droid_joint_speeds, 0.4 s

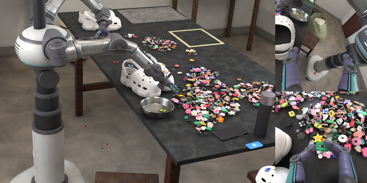R joints 101 1 -1 55 -28 1 109, 562 -202 54, 73 -2 -68, 9 -99 13, 19, tips 0 -16 96, 8 11 96, -8 18 97. L joints 140 27 12 102 29 -65 -10, 307 97 208, -23 -83 -51, -92 2 39, 83, tips 0 50 96, 8 -49 97, -8 -49 97. Torso joints 255. Camera -382 -1885 1004, 36 82 -45, 92 -38 6

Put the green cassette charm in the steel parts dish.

[0.00, 0.01, 0.01, -0.01, -0.01, -0.01, -0.01, 0.95, 0.000, 0.000, 0.000, 0.000, 0.000, 0.000, 0.000, 0.000, 0.000, 0.00, 0.00, 0.00, 0.00, 0.00, 0.00, 0.00, 0.00, 0.000, 0.000, 0.000, 0.000, 0.000, 0.000, 0.000, 0.000, 0.000, 0.000]
